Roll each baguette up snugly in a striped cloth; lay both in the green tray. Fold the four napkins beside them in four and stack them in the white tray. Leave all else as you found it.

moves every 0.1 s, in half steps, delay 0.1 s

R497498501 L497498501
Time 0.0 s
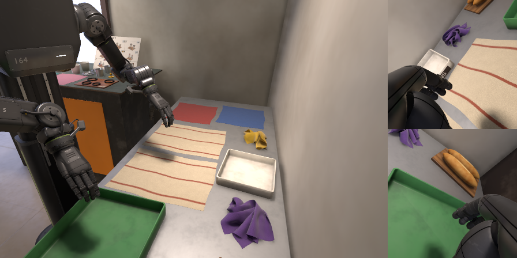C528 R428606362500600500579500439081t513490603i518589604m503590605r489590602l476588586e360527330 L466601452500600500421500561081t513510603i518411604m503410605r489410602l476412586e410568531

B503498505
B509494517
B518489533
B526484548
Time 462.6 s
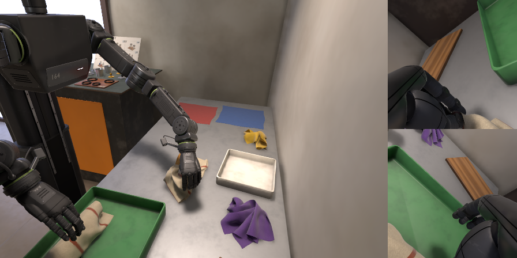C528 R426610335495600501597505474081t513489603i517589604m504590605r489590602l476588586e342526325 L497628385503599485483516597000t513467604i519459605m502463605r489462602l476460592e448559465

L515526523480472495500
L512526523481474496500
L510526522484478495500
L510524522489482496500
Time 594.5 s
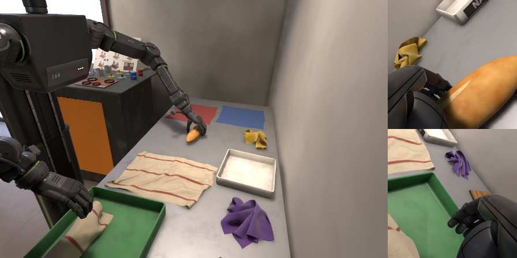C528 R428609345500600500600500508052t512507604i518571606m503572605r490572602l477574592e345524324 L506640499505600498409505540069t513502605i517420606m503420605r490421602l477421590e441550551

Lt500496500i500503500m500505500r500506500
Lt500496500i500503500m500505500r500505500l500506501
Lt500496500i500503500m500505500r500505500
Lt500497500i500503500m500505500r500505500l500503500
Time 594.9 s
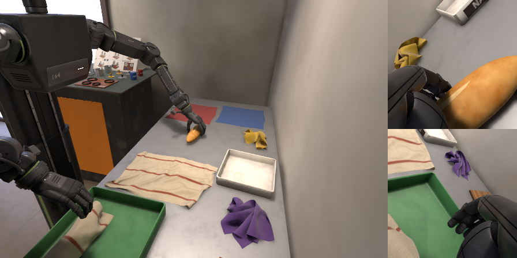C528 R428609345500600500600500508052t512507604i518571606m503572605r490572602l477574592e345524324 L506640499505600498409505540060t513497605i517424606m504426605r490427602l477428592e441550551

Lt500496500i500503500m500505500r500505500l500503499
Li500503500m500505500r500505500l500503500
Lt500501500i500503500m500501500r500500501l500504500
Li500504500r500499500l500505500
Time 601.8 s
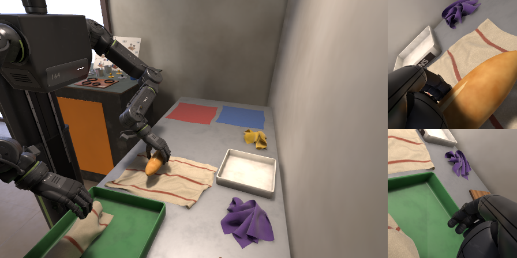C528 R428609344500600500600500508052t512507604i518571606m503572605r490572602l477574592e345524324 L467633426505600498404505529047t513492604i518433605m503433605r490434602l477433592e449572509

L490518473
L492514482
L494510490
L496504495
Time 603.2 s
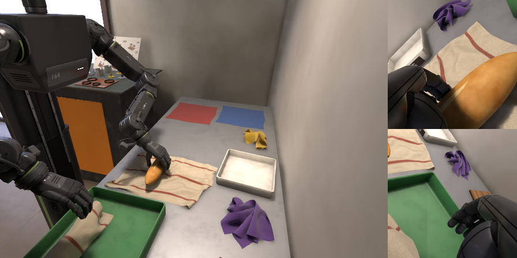C528 R428609345500600500600500508052t512507604i518571606m503572605r490572602l477574592e345524324 L468637419505600499405505530047t512492604i517433605m504433605r490434602l477433592e447575501

L510510499498502499500e504496493
L503510502
hold
hold
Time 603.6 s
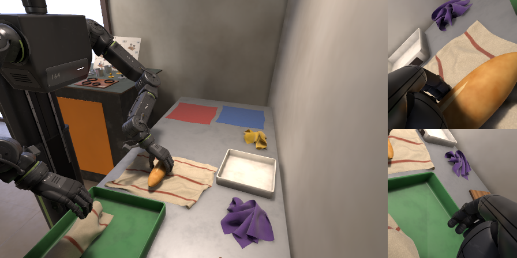C528 R428609345500600500600500508052t512507604i518571606m503572605r490572602l477574592e345524324 L471639419505600499405505531047t512492604i517433605m504433605r490434602l477433592e448574500

L499500502
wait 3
Lt500489499i500506499m500504499r500501500
Lt501500500i500501500m500501500r500501500
Lt500501500i500499500m500499500r500499500l500499500
Lt500501500i500498500m500498500r500498500l500498500
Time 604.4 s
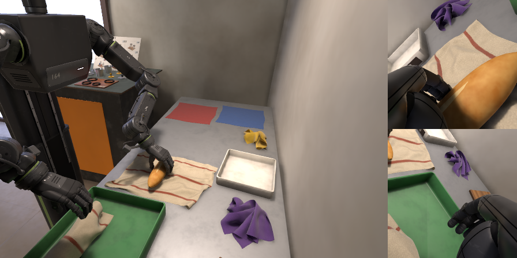C528 R428609345500600500600500508052t512507604i518571606m503572605r490572602l477574592e345524324 L471639419505600498405505531049t512494604i517432605m504433605r489433602l477433592e448574500

Li500498500m500497500r500497500l500497500
Lt500501500i500497500m500497500r500497500l500496500
Lt500507500i500491500m500491500r500490500l500492499
Lt500512500i500487500m500487500r500487500l500489497
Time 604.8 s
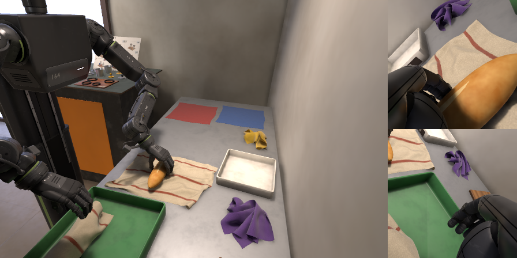C528 R428609345500600500600500508052t512507604i518571606m503572605r490572602l477574592e345524324 L471639419505600498405505531055t512496604i517429605m503429605r489430602l477428592e448574500

Lt500509500r500489500
Lt500502500r500494500l500494497
Lr500497500l499496498
hold
hold
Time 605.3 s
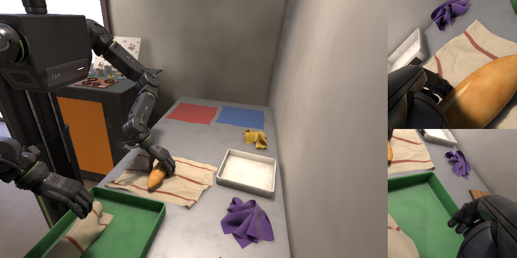C528 R428609345500600500600500508052t512507604i518571606m503572605r490572602l477574592e345524324 L471639419505600498405505531076t512505605i517416605m503417605r489416602l477419589e448574500

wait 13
L496490502
L496478502
L496460502
L496446502
L496438502
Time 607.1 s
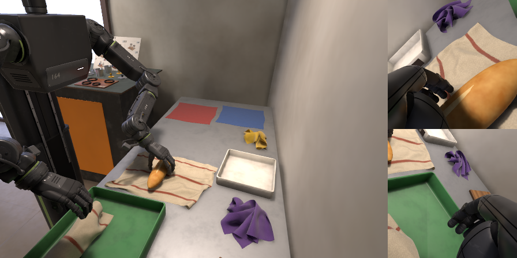C528 R428609345500600500600500508052t512507604i518571606m503572605r490572602l477574592e345524324 L470636419505600498405506531076t512505605i517416605m503417605r489416602l477419589e448573501

L496436502
L496444502e517478503
L496456502
L498474503
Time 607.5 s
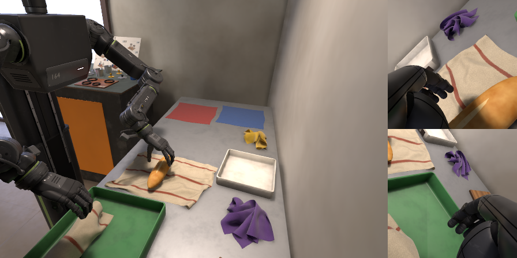C528 R428609345500600500600500508052t512507604i518571606m503572605r490572602l477574592e345524324 L470626419505600498405506531076t512505605i517416605m503417605r489416602l477419589e451571502

hold
hold
hold
L499498502
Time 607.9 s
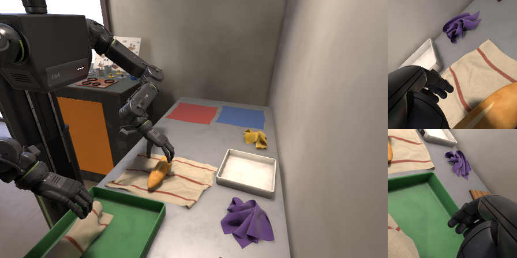C528 R428609345500600500600500508052t512507604i518571606m503572605r490572602l477574592e345524324 L470623419505600498405505531076t512505605i517416605m503417605r489416602l477419589e452569503

hold
R499500506500498500500t500504500i499499500m500499500r500499500l500498500 L497498505500502500500t500495500i500506500m500506500r500505500l500505502
R501500514t500509500i499497500m500498500 L494498510500504500500t500489500i500511500m500511500r500511500
R502502529500496500500t500504500i500499500m500499500l500499500 L490498522500508500500t500489500i500512500m500512500r500512500l500506502
R503504546500494500500t500498500 L483498532502512501500t500499500i500501500m500501500r500506500
R505508566499490497500 L476496544502520501500t500492500i500504500m500502500r500504500l499502500
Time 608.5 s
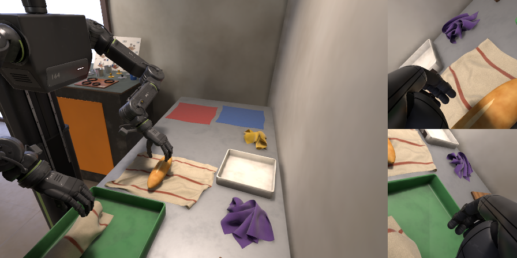C528 R428609347500600500600500510045t513512604i518569606m503570605r490571602l477572592e345524324 L469623421505600498406505534054t513494605i517428605m503428605r489427602l478427592e452569504

R509510584499488497500 L468496558501526503500t500497500i500502500m500502500r500502500l499500499
R509512598501486498500 L463496566501530503500t500495500i500503500m500503500l499498499
R511514607501486498500 L459496573501532503500t500501500m500502500l500496499e496472586
R512516609501486498500 L457498572501532503500t500495500i500504500m500502500l499497499e495470583
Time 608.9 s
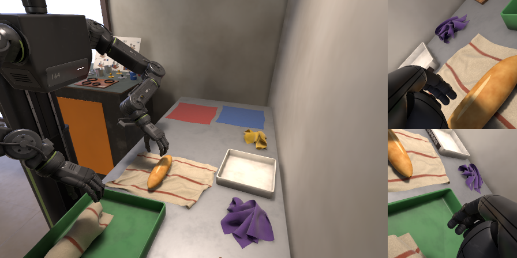C528 R430611361501600500599499517049t512509604i518570606m503570605r490571602l477572592e350529323 L464623430504600498412504547049t512491605i517430605m504429605r489429602l477431593e452567515

R511520607499486497500 L459500569501532503500t500501500i501500500m500501500
R510524601501486498500e559560507 L462506561501530503500
R508526593501486498500e558558511 L467510552501526503500i500498500l500498499
R508530586500486500500e556558515 L471516541501524503500
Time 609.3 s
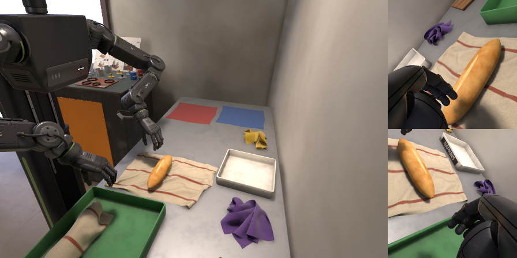C528 R432615378502600500597498525049t512509604i518570606m503570605r490571602l477572592e358539324 L457623441503600498422503562048t512491605i518430605m504430605r489429602l477431593e450562528

R504536579500488500500e552558519 L475520534502520501500
R505540575500490500500 L478524526502518501500
R504542572501490498500 L478526522500516500500
R506540569500490500500 L478526522500516500500
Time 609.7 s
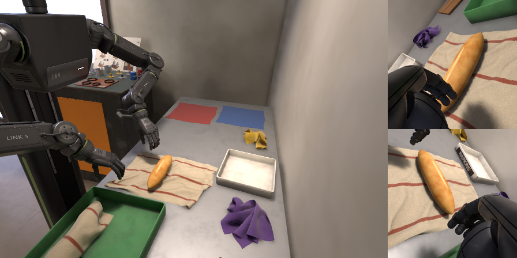C528 R433621391502600500595498531049t512509604i518570606m503570605r490571602l477572592e367549326 L453626446502600499430502571049t512491605i517430605m504430605r489429602l478431593e448560535

R504538568500490500500 L479524520500516500500
R504534560500490500500 L482522519500514500500
R502530552 L484520516500512500500
R502524540501494498500 L488514512500510500500
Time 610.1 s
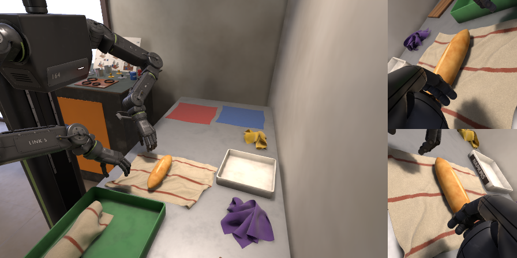C528 R434628402502600500593498537049t512509604i518570606m503570605r490571602l477572592e374558331 L450631449502600498436503577049t512492605i517430605m504430605r489429602l478431593e446560538

R502518529 L490510508
R500510519500496500500 L492506505499504502500
hold
L496502502500502500500
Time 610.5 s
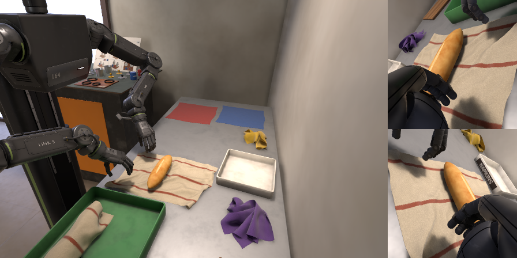C528 R435631407502600501592498539049t512509604i518570606m503570605r490571602l477572592e377563335 L449632450502600498439502579049t512492605i517430605m504430605r489429602l478431593e445560539

hold
R497500501
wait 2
R500504500 L500502500
R501510498 L501506498
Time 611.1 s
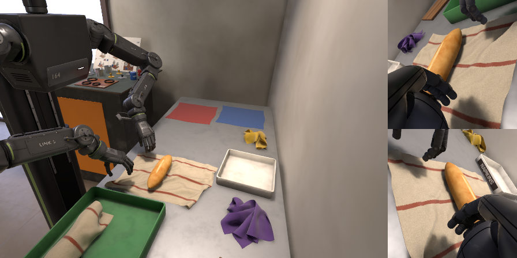C528 R435631407502600501592498539049t512509604i518570606m503570605r490571602l477572592e377563335 L449633451502600498440502580049t512492605i517430605m504430605r489429602l478431593e445560539

R503520499 L499514497
R504526498 L500520496
R505534496 L499526495
R505538496 L499530495
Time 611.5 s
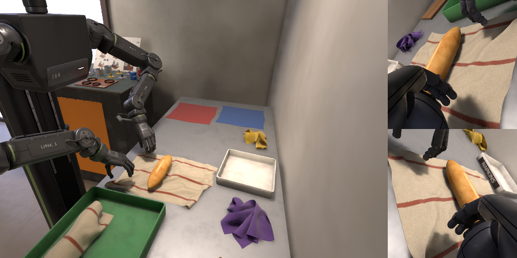C528 R435634406502600501592498539049t512509604i518570606m503570605r490571602l477572592e377564336 L449635450502600498440502580049t512492605i517430605m504430605r489429602l478431593e445561539

R505536496 L499530495
R504532498e505510508 L499526497
R501524498e506508506 L499522497
R500520500e504506505 L500518500
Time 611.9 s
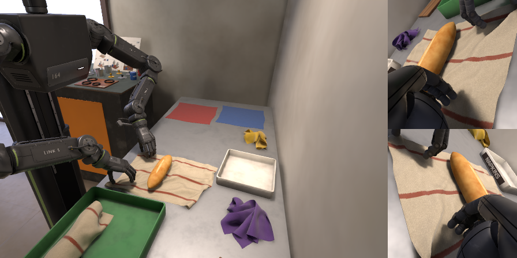C528 R436640406502600501592498539049t512509604i518570606m503570605r490571602l477572592e378566337 L449640449502600498440502580049t512492605i517430605m504430605r489429602l478431593e444564537

R500512500e502506504 L500512500
R500508500e501504503 L499506502
R498506499e499502502 L499506502
Re499502502
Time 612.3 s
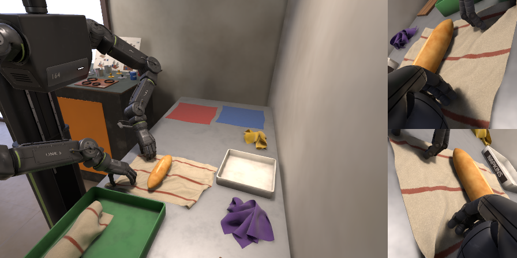C528 R437642406502600501592498539049t512508604i518570606m503570605r490571602l477572592e378567338 L449642449502600498440502580049t512492605i517430605m504430605r489429602l478431593e444565536

hold
L499504502500500500500
Rt500500501 Lt501500499
hold
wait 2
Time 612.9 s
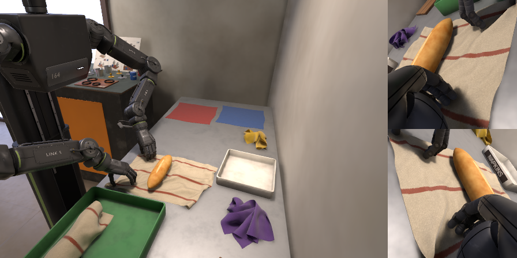C528 R437642406501600500592499539049t512508605i518570606m503571605r490571602l477572592e378567338 L449642449501600499440502580049t513492604i517430605m504430605r489429602l478431593e444565536

R500506500t500504500i500495500m500495500r500495500l500495500 L500504500t500494501i500505500m500505500r500505500l499498499
L501504498l499498499
R502506501i500495500m500495500r500495500l500495500 Li500505500m500505500r500505500l499498498
R503506502i500495500m500495500r500495500l500495500 L502504497i500505500m500505500r500505500
R506506501t501504500i500494500m500495500r500495500l500495500 L502504497t501495500i500505500m500505500r500505500
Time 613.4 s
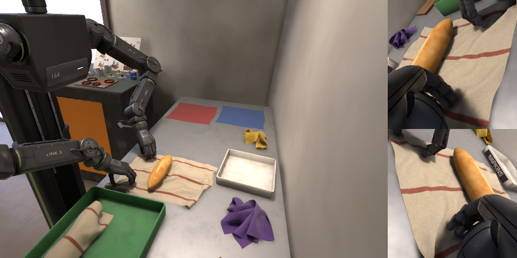C528 R437642406501600500592499539044t512509605i518565606m503566605r490566602l477567592e379567338 L449642449501600499440502580042t512490605i517435606m504435605r489434602l477431593e444565536

Rt501500500i500494500m500495500r500494500l500495500 L505504496i500506500m500505500r500505500l500503500
R504506500i500494500m500495500r500494500l500495500 Lt501495500i500506500m500505500r500505500l500506500
R503506502i500494500m500495500r500494500l500495500 L503504495t500495500i500506500m500505500r500505500
R503506502i500494500m500494500r500494500l500495500 Lt500495500i500506500m500505500r500505500l500504500
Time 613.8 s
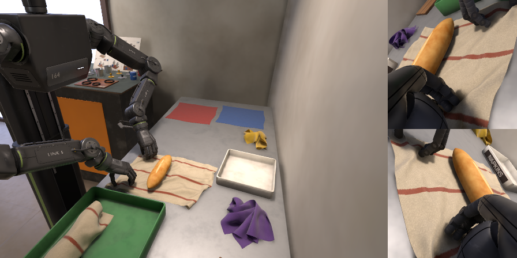C528 R438642406501600500592499539039t512507605i518558606m503560605r490559602l477561592e379567338 L450642448501600499440501580033t512487605i517442606m504441605r489441602l477433592e444565535

R503506502i500494500m500494500r500494500l500495500 L502504497t500495500i500506500m500505500r500505500l500505500
Ri500494500m500494500r500494500l500495500 L502504497t501495500i500506500m500505500r500506500l500505500
R502506501i500493500m500494500r500494500l500495500 L502504497t501494500i500506500m500505500r500506500l500505500
R503506499i500493500m500494500r500494500l500495500 L502504497t501494500i500507500m500505500r500506500l500505500
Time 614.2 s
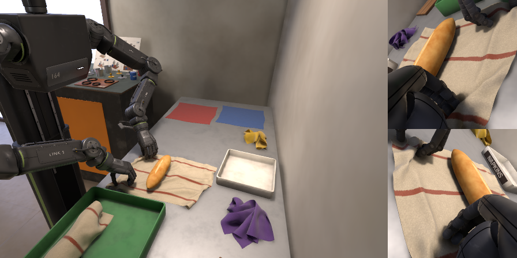C528 R439642407502600501592498539033t512506605i518551606m503553606r490551603l477554592e380568339 L450642448501600499440502580023t512484605i517448606m504448605r489447602l477439592e445565534

R503506499t500501500i500493500m500494500r500494500l500495500 L502504497t500494500i500507500m500505500r500506500l500505500
R503506499i500492499m500494500r500494499l500495500 L502504497t500494500i500508499m500506500r500506500l500505500
R502506501i500493498m500494499r500494499l500495500 L502504497t500494500i500508498m500506500r500506500l500505500
R502506501i500494498m500494500r500495500l500495500 L504504498t500494500i500506498m500506500r500506500l500505500
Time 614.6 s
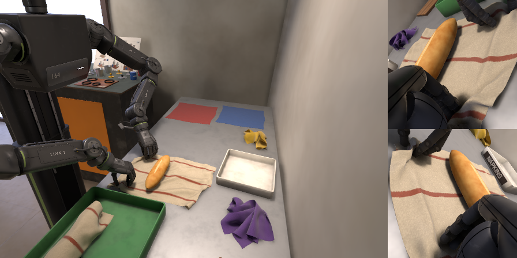C528 R439642407502600501592498539025t513507605i518544606m503546606r490544602l477548592e380568339 L451642447501600498440502580010t512478605i518456606m504454606r489455603l477446592e445566534

R502504501m500495500r500496500l500495500 L504504498t500494500m500506500r500505499l500505500
R502504501t500509500m501500500l500495500 Lt500494500l500505500
R500504500501500498500t501519498i499496498m500499498 Lt501493500l500505500
Rt502528495i498492496m501496497 Lt501496499i500499500m500502499l500507500
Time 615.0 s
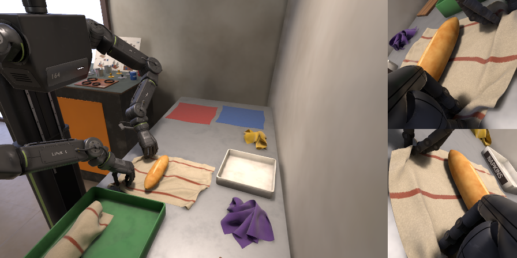C528 R440642407502600501592498539019t512507604i518537604m503540605r490538602l477542592e381568339 L452642446501600498440502580000t512473605i518460605m504460606r489461602l476452592e445566533

Rt503529493i498491495m501493497 Lt502486496i499505498m500504498l501507500
Rt502521494m501493498 Lt503478491i498510495m501507496
Rt502520494m500495499 Lt503473488i498514494m501508495
Rt502519494
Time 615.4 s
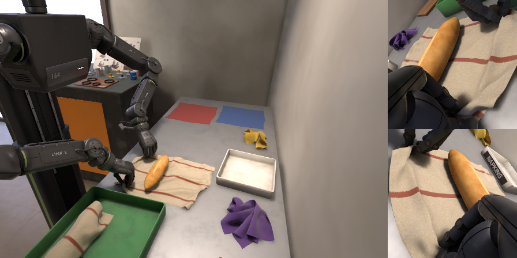C528 R440642407502600501592497539000t513525603i518535603m505536603r490538602l477540592e381568339 L452642446501600498440502580000t512471605i516459605m504461606r489461602l477460592e445566533

hold
Rt502519493
Rt502519493
hold
R500498500 L499500502t503473488
R503494499 L500494500e508492498
R505486499497500501500 L502488501
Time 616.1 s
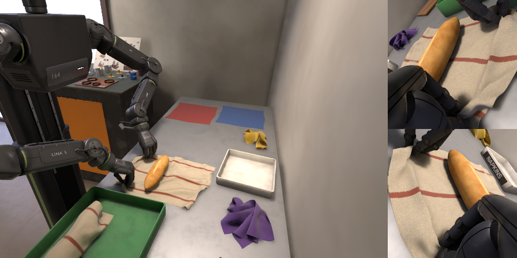C528 R440642407502600501592497539000t513525603i518536603m505536604r490538602l477540592e381568339 L452642446501600498440502580000t513471605i518460605m504461606r489461602l477461592e445565533

R508478498 L504480500502500501500
R509472496499502502500 L506474501
R513468494500502504500t502519493 L512468500502498504500
R517466491502504508500 L519466500503498506500
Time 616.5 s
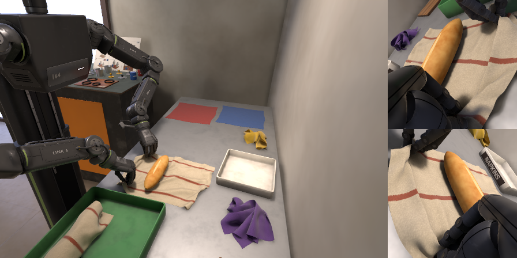C528 R442639406502600500592498539000t513526603i518536603m505536604r490538602l477540592e382567338 L453639446501600499440501580000t513471605i518460605m504461606r489461602l477461592e447563533

R521466492501504510500 L523466497506496510500
R524466491502504513500e533470492 L525464496505496512500
R521468492503504511500 L521468496503496511500
R516474493501502510500 L517474498501496510500
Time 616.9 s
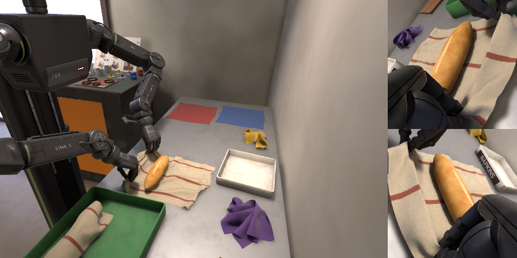C528 R445634405497600501593503537000t513526603i518536603m505536604r490538602l477540592e385563337 L456634446496600501438496579000t513471605i518460605m504461606r489461602l477461592e450559533

R509484496501502505500 L510484499501498505500
hold
R500496500
hold
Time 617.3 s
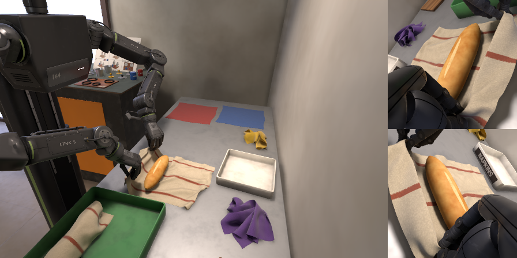C528 R447631404492600502593506536000t513526603i518536603m505536604r490538602l477540592e388560336 L458630446492600502437493578000t513471605i518460605m504461606r489461602l477461592e452556533

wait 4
R498500499
R498502499
hold
hold
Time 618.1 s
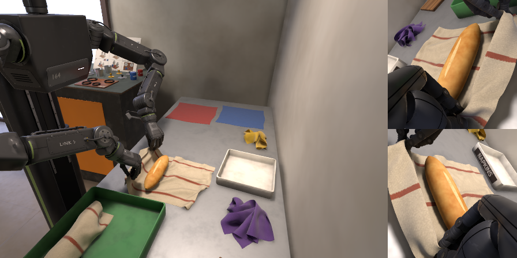C528 R447631404492600502593506536000t513526603i518536603m505536604r490538602l477540592e388560336 L458630445492600502437493578000t513471605i518460605m504461606r489461602l477461592e452556533

hold
R503496499501502503500 L502496501501498503500
R505492499501502505500 L505492499501498505500
R512488495502504508500 L513488498502496508500
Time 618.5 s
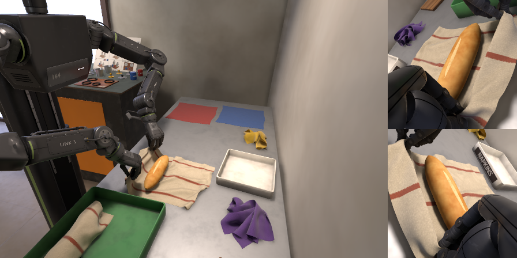C528 R447631404492600502593507535000t513526603i518536603m505536604r490538602l477540592e388560336 L459630445491600502437492577000t513471605i518460605m504461606r489461602l477461592e452556532

R518484492502506513500 L521484496505494512500
R527478490503510515500 L528480496505490515500
R534476490503510518500 L535476493508490518500
R540476491502512520500 L540476491509488519500
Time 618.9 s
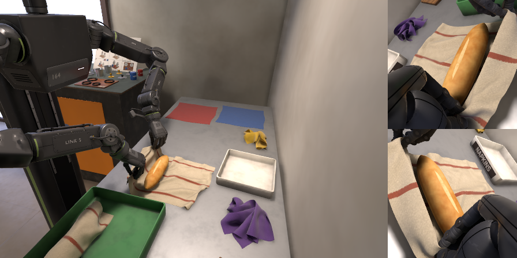C528 R451628403484599504594513532000t513526603i518536603m505536604r490538602l477540592e391558336 L462628445484599504435486575000t513471605i518460605m504461606r489461602l477461592e454553531

R543480490503512523500 L544480489509488519500e526466467
R545484487503512523500 L546484490509488519500
R545490487503510523500 L547490488508490521500
R545496487503510523500 L547496488508490521500
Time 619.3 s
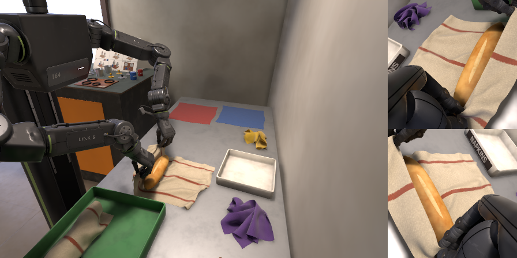C528 R458625401472596507593525526000t513526603i518536603m505536604r490538602l477540592e398555338 L469625443472596508432474569000t513471605i518460605m504461606r489461602l477461592e458548526

R547502488501510522500 L547502488508490521500
R547508488501510522500 L545508487511488520500
R544514489500512523500 L544514489511488520500
R541520489500512523500 L542520488512488519500
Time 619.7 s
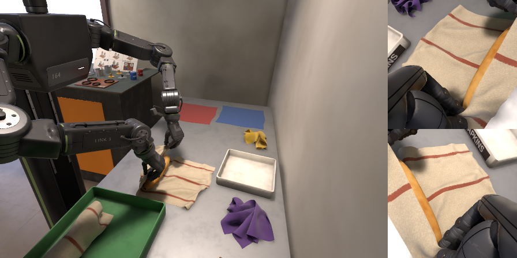C528 R465626399460591511590537521000t513526603i518536603m505536604r490538602l477540592e405554343 L477625441459591511432462563000t513471605i518460605m504461606r489461602l477461592e461546519

R538522490500512523500 L538524490510490518500
R535522493499510521500 L533524492510490518500
R529520494500508516500 L527522493508492514500
R519516495500506512500 L519516495507494511500
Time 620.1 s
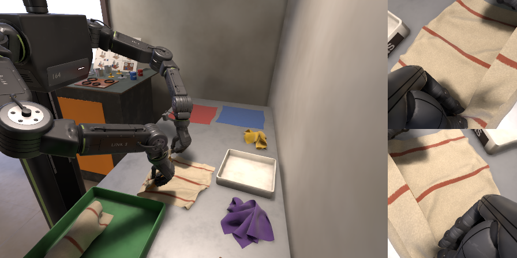C528 R472629397449585514586549515000t513526603i518536603m505536604r490538602l477540592e412556350 L483629439448584514434450556000t513471605i518460605m504461606r489461602l477461592e462549510

R512512495499504509500 L511512497505496508500
R505506499 L505506499
hold
hold
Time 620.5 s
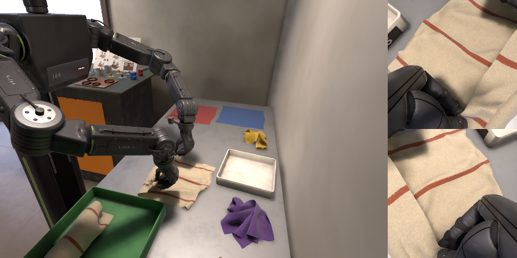C528 R474631396445582515583554513000t513526603i518536603m505536604r490538602l477540592e415557354 L485631439444581515435446553000t513471605i518460605m504461606r489461602l477461592e462551505

hold
R497502501 L497502501
R497504501499500502500 L497504501502500501500
R497510501501500505500 L497510501501500505500
R497512501502500508500 L499512502502500508500
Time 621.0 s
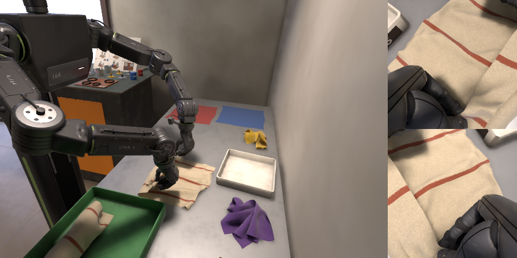C528 R474632396445582515583554513000t513526603i518536603m505536604r490538602l477540592e416557355 L485632439444581515435446553000t513471605i518460605m504461606r489461602l477461592e462551505

R498516499502500508500 L497516501502500508500
R498516499502500508500 L497516501502500508500
R497514501502500508500 L497514501502500508500
R497510501 L499510502
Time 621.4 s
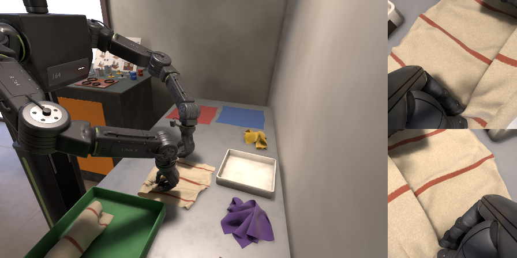C528 R474634396441579516580558514000t513526603i518536603m505536604r490538602l477540592e417559358 L485634439440578516438442552000t513471605i518460605m504461606r489461602l477461592e461553502

R497506501
L497502501502500501500
R499500502500500500500
hold
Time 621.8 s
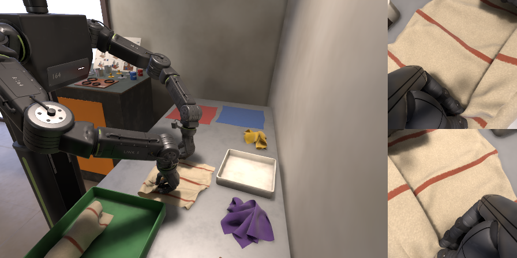C528 R474636396439577517579560514000t513526603i518536603m505536604r490538602l477540592e418559359 L485636439438577517439440552000t513471605i518460605m504461606r489461602l477461592e460555500

hold
R497498501
Rt502517494i498493496m499497498r499502501l499502500 Lt502476490i498511495m500505497r500498501l499498500
Rt501507498i500506501m498508501r499508501l498508501 Lt500490496i499498500m500494500r500491501l497490501
Rt500495501i500519503m499517502r498520501l498522501 Lt500506499i500485502m500479502r499484501l498480501
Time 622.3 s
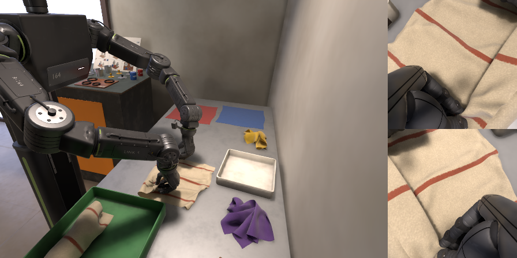C528 R474636396439577517579560514000t513526603i518536603m505536604r490538602l477540592e418559360 L485636439438576517439439552000t513471605i518460605m503461606r489461602l477460592e460555499

Rt500489501i500521502m500520501r499520500l500521500 Lt499513500i500481501m500479500r500483500l500481500
Rt500488502i499520501m500513500r501512499l502514499 Lt499516501i500481499m500485499r501489499l501489499
Ri499510500m500511500r502507499 Lt500509501i500490499r501491499l501493499
Rl501502499 Lt500503500i500497499l501496499
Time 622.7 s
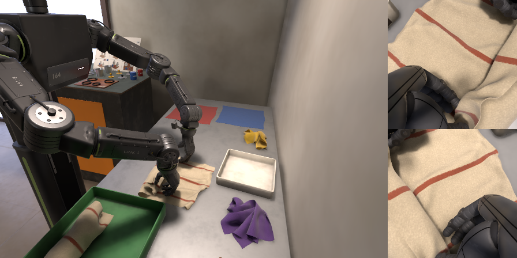C528 R474636396439577517579560514025t513519604i518558606m504555605r488558603l476562592e418559360 L485636439438576517439439552026t512480604i518442606m503440606r489443602l476440592e460555499

hold
Rr500501500 Ll501499500
Rt500501500
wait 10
R498494499 L500494504498500499500
R499490497499500497500 L501490505498500496500
